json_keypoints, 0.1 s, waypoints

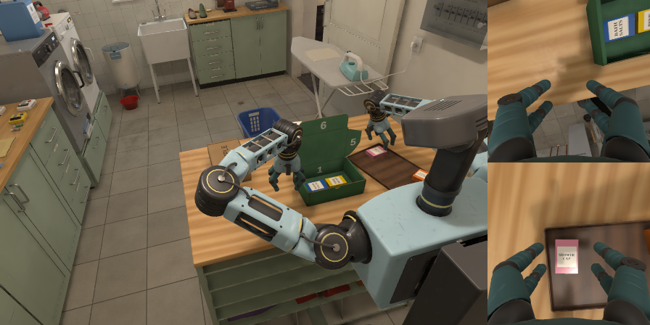R 633 -312 970, 5 -34 -94, -99 -17 1, 71, tips 18 -44 131, 19 44 131, -19 44 131, -19 -44 131. L 420 201 1051, 10 -3 -99, -26 -97 0, 50, tips 19 33 131, 19 -34 131, -19 -34 131, -19 32 131. Base. Camera -305 473 1756, 78 -14 -62, -24 -97 -8
{"right": {"points": [627.2, -270.9, 1083.0, 678.1, -304.0, 969.9, 588.1, -319.3, 970.7], "thumb": [18.5, -43.9, 131.2], "index": [18.6, 43.6, 131.2], "middle": [-18.6, 43.5, 131.1], "ring": [-18.6, -43.9, 131.3]}, "left": {"points": [408.3, 204.8, 1170.7, 411.1, 167.4, 1051.4, 429.2, 235.4, 1051.3], "thumb": [18.6, 32.9, 130.8], "index": [18.6, -33.6, 131.4], "middle": [-18.6, -33.6, 131.3], "ring": [-18.6, 32.4, 131.1]}, "base": [0.0, 0.0, 0.000]}

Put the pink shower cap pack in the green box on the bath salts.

{"right": {"points": [635.2, -273.3, 1080.1, 685.3, -308.1, 967.2, 594.8, -320.6, 967.8], "thumb": [18.5, -44.8, 131.1], "index": [18.6, 44.3, 131.1], "middle": [-18.6, 44.8, 131.1], "ring": [-18.6, -44.6, 131.3]}, "left": {"points": [407.8, 204.3, 1171.0, 410.6, 166.5, 1051.7, 428.9, 235.0, 1051.5], "thumb": [18.6, 33.6, 131.5], "index": [18.6, -34.5, 131.0], "middle": [-18.6, -34.4, 131.0], "ring": [-18.6, 33.0, 131.0]}, "base": [-0.3, 0.1, 0.000]}
